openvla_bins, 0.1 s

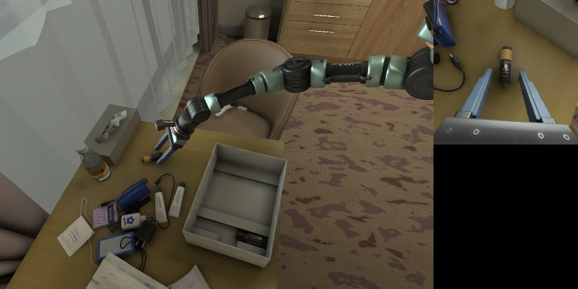R -201 34 862, -61 56 57, -28 -82 51, 48. Camera 740, -2 -58 -81

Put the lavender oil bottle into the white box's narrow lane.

128 128 128 128 128 128 26
